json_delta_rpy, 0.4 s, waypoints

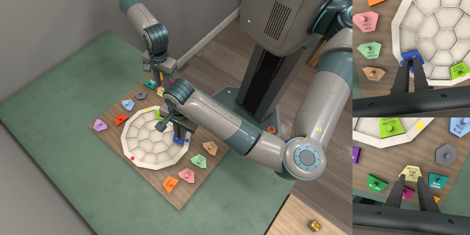R 505 -152 56, 0 0 -100, 36 -93 0, 29. L 590 84 61, 0 0 -100, 36 -93 0, 10. Base. Camera 796 368 808, -28 -41 -87, -80 61 -3

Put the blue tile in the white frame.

{"right": {"position": {"x": 1.1, "y": 1.2, "z": -22.9}, "rotation": {"roll": -0.1, "pitch": 0.1, "yaw": 0.0}}, "left": {"position": {"x": 0.3, "y": 2.1, "z": -18.6}, "grip": 0.00}, "base": {"forward": 0.1, "left": 0.0, "turn_left": 0.0}}
